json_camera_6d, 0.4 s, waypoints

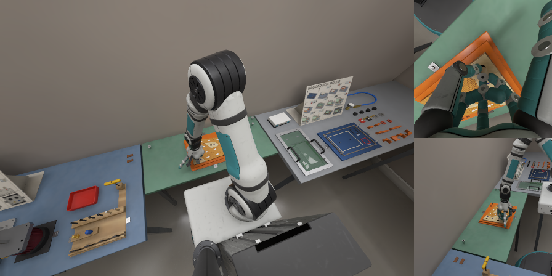R -68 131 885, 0 56 83, -30 -79 53, 16, tips 0 -17 147, 112 -36 129, 9 13 146, -9 13 146, 20 7 93. Base. Camera 867, 0 -56 -83
{"arm": {"position": [-0.068, 0.131, 0.885], "rotation": [-0.953, 0.249, -0.171, -0.302, -0.792, 0.531], "gripper": 0.016, "thumb": [0.000, -0.017, 0.147], "index": [0.112, -0.036, 0.129], "middle": [0.009, 0.013, 0.146], "ring": [-0.009, 0.013, 0.146], "little": [0.020, 0.007, 0.093]}, "base": [0.000, 0.000, 0.000]}

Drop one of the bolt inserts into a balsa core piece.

{"arm": {"position": [-0.067, 0.131, 0.887], "rotation": [-0.955, 0.243, -0.167, -0.295, -0.791, 0.536], "gripper": 0.002, "thumb": [0.000, -0.012, 0.145], "index": [0.111, -0.036, 0.129], "middle": [0.007, 0.010, 0.144], "ring": [-0.006, 0.009, 0.144], "little": [0.020, 0.007, 0.093]}, "base": [0.000, 0.000, 0.000]}
